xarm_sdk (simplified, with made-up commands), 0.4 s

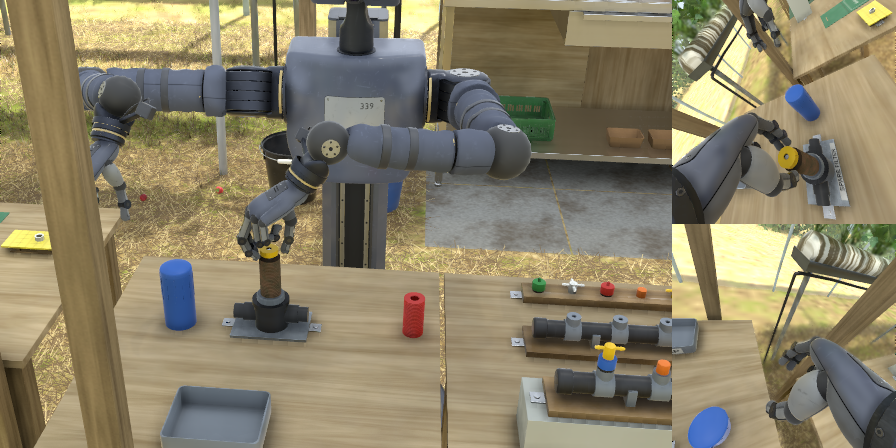R 490 -417 217, 20 24 -95, 77 -64 0, 56, tips 15 12 125, 24 82 125, 6 82 125, -10 40 66, -22 39 60. L 484 -135 167, 0 1 -100, -32 95 1, 37, tips 15 -21 125, 24 -73 126, 7 -73 126, -10 -40 66, -21 -39 59. Base. Camera 1762 42 930, -87 -4 -49, -5 100 0
right.set_servo_cartesian([489.8, -417.2, 216.7, -179.9, -18.0, 50.2])
right.set_gripper_position(492)
right.move_thumb(15.2, 11.6, 124.6)
right.move_index(23.6, 82.4, 125.4)
right.move_middle(6.5, 81.9, 124.9)
right.move_ring(-9.9, 40.0, 66.4)
right.move_little(-21.7, 38.9, 59.9)
left.set_servo_cartesian([483.7, -135.2, 167.0, 179.6, 0.4, -161.5])
left.set_gripper_position(331)
left.move_thumb(14.7, -20.6, 124.6)
left.move_index(23.8, -72.6, 125.5)
left.move_middle(7.0, -73.3, 125.8)
left.move_ring(-9.7, -40.2, 65.8)
left.move_little(-21.3, -38.9, 59.4)
base.move(0.0, 0.0, 0.0)

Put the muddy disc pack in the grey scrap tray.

right.set_servo_cartesian([489.6, -417.6, 216.7, -179.9, -18.0, 50.2])
right.set_gripper_position(496)
right.move_thumb(15.3, 11.2, 124.6)
right.move_index(24.0, 82.5, 125.5)
right.move_middle(6.4, 82.1, 124.9)
right.move_ring(-9.8, 40.0, 65.8)
right.move_little(-21.1, 39.4, 59.2)
left.set_servo_cartesian([483.6, -136.1, 166.7, 179.5, -0.1, -204.9])
left.set_gripper_position(332)
left.move_thumb(14.7, -19.9, 124.6)
left.move_index(23.8, -72.7, 125.5)
left.move_middle(6.9, -73.8, 125.8)
left.move_ring(-9.8, -40.2, 65.6)
left.move_little(-21.0, -38.9, 59.5)
base.move(-0.1, 0.0, 0.0)
